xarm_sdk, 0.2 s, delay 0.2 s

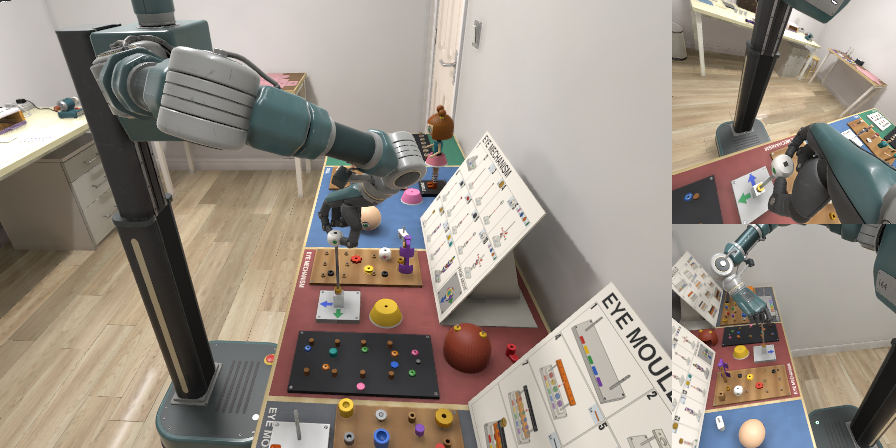R 407 -200 165, -16 -13 -98, -66 75 1, 16, tips 18 26 106, 17 68 107, 7 45 63, -10 43 56, -22 42 50. Base. Camera 473 -872 615, -8 85 -52, 100 8 -4
arm.set_servo_cartesian([406.9, -199.5, 165.3, 179.7, -12.1, -138.8])
arm.set_gripper_position(140)
arm.move_thumb(17.5, 25.5, 106.3)
arm.move_index(17.4, 67.5, 107.2)
arm.move_middle(6.6, 45.2, 62.6)
arm.move_ring(-10.0, 43.1, 55.8)
arm.move_little(-21.9, 42.0, 50.4)
base.move(0.0, 0.0, 0.0)

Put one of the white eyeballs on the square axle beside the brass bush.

arm.set_servo_cartesian([407.6, -198.9, 159.5, 180.1, -12.1, -137.9])
arm.set_gripper_position(5)
arm.move_thumb(17.7, 30.5, 104.3)
arm.move_index(18.4, 61.4, 105.1)
arm.move_middle(6.6, 44.8, 63.0)
arm.move_ring(-10.3, 42.4, 56.1)
arm.move_little(-21.5, 42.0, 50.3)
base.move(-0.1, 0.0, 0.0)
